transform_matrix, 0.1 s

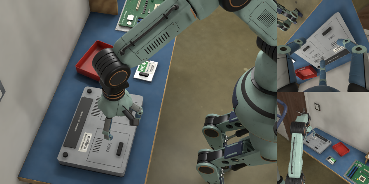R 401 370 142, 0 -1 -100, 92 39 -1, 90, tips 0 -58 147, 44 25 147, -44 25 147. Base. Camera 182 904 1052, 17 -58 -80, -96 -27 0
matrix: -0.393 0.919 -0.002 0.401 0.919 0.393 -0.015 0.370 -0.012 -0.008 -1.000 0.142; gripper: 0.090; thumb: 0.000 -0.058 0.147; index: 0.044 0.025 0.147; middle: -0.044 0.025 0.147
base: 0.000 0.000 0.000

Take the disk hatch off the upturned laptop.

matrix: -0.125 0.992 0.001 0.395 0.992 0.125 -0.004 0.397 -0.004 0.001 -1.000 0.106; gripper: 0.070; thumb: 0.000 -0.050 0.147; index: 0.034 0.019 0.141; middle: -0.034 0.019 0.141
